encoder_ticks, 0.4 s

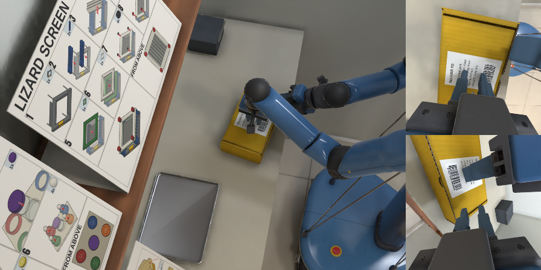R joints -41 -14 123 -36 -75 -43, 443 -63 1001, 75 -9 -66, 65 -8 75, 21. L joints -23 19 92 8 -107 -71, 508 -1 973, 1 -15 -99, -99 13 -3, 24. Torso joints 777. Base. Camera 394 861 2506, 15 -44 -89, -96 -27 -3
1577,1890,3443,1641,1198,1563,21,1782,2266,3100,2136,825,1236,24,777,0,0,2048

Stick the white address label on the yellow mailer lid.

1844,1914,3545,1877,1068,1270,90,1776,2236,3112,2136,842,1240,24,777,0,0,2048
